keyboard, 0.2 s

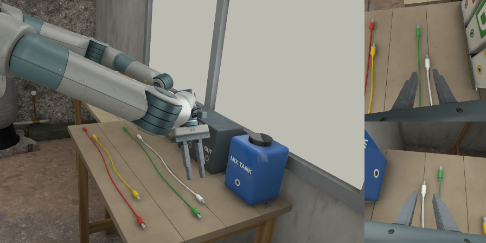R 94 512 890, 23 88 -42, -90 2 -44, 37. L -129 508 1288, -29 88 37, 82 3 57, 37. Base. Camera 591, 3 34 94, 100 -9 0

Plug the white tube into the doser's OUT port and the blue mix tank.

R> d1 f5 w3 k2 q1 L> d1 f7 w6 i2 j1
